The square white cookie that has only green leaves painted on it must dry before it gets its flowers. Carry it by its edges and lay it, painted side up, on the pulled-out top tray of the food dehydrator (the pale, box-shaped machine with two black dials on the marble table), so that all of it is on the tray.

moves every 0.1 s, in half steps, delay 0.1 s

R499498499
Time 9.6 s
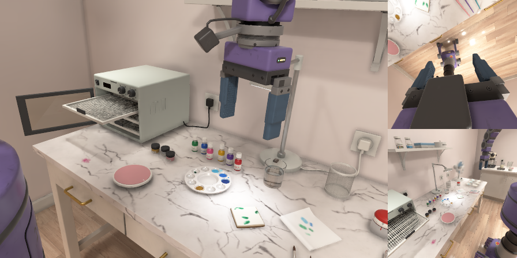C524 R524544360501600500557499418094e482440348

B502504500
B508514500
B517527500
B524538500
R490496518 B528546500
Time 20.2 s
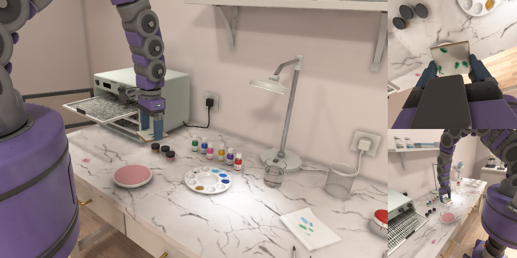C524 R465599469500600500560499420081e449480453

R413474556500484500500e410492532
R414478561500484500500e411498531
R415482563501484501500e421504529
R415484563501484501500
R416488568501484501500
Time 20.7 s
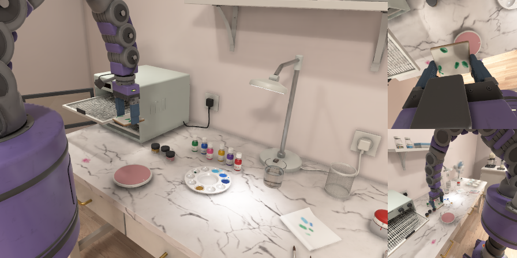C524 R441593485501600499572499430081e425477461

R415494566500488503500
R419496567501492501500
R430498558501496501500
R442496548
R460496534
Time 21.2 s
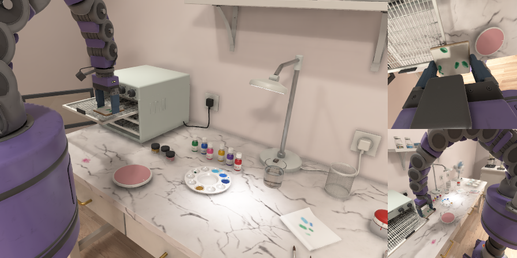C524 R419592503501600499578499438081e409482467

R476498519
R489498506
hold
hold
hold
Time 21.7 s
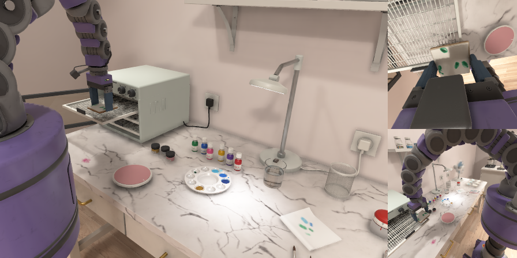C524 R413592508500600500578500438081e407484468

hold
hold
R501496496
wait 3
R495498509
R487498523
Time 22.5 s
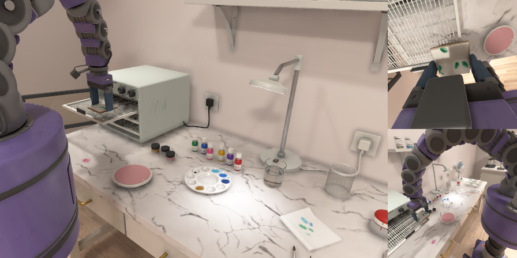C524 R413592508500600500578500438081e407484468

R481500537
R476500545
R468502557
R464504567
R463510569
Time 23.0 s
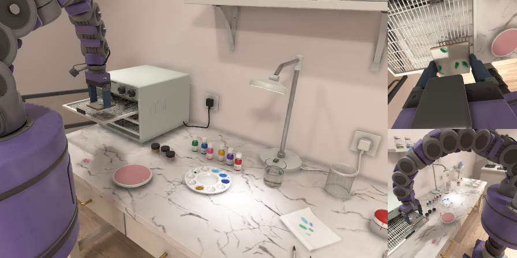C524 R407593519500600500578500438081e409491474

R466516566
R473528551
R481536534
R491536513
R496528504
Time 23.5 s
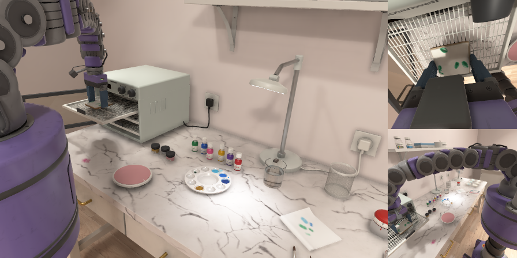C524 R399599535500600499578500437081e410509483

R500518497
R500508497
hold
hold
R500496497
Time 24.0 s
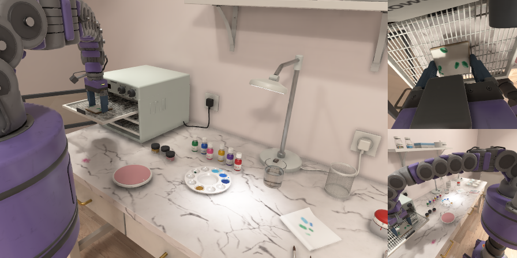C524 R399604536500600500578500438081e410514484

hold
hold
hold
R500498497500500500513
hold
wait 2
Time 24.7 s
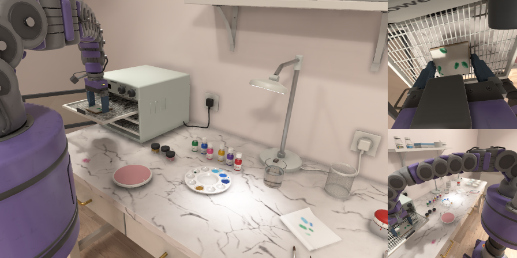C524 R399604536500600500578500437093e410514484

R497488497
R497474497
R498458496
R495440490
R487424481
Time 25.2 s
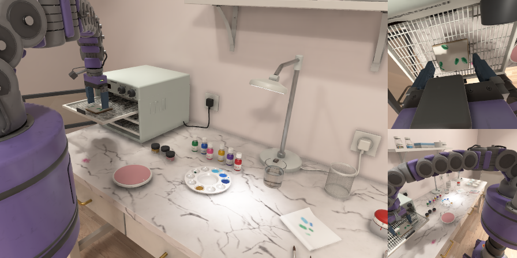C524 R399598536500600500578500438094e409510483

R475412468
R465414455
R461424450
R462442453
R471460461
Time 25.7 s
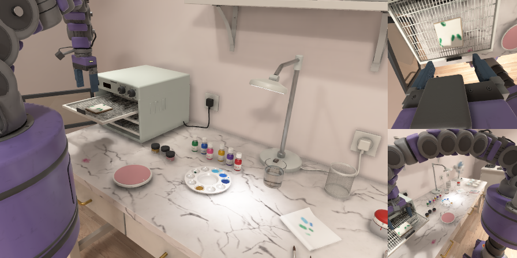C524 R392578527500600501578500437094e403488476

R479472473
hold
R495494493
hold
hold
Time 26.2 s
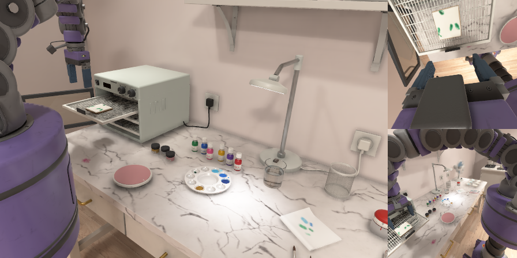C524 R388574523500600500578500438094e398481471

hold
hold
R500496494
hold
R500496494
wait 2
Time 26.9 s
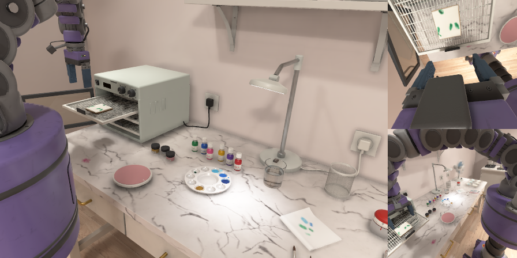C524 R388574522500600500578500438094e398481471

hold
hold
hold
hold
hold
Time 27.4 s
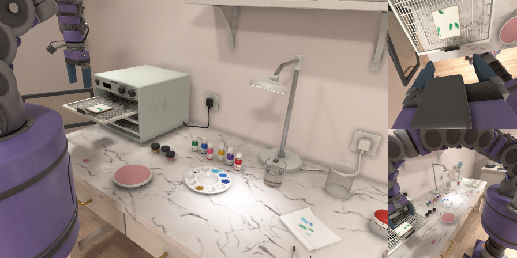C524 R388574522500600500578500438094e398481471

done
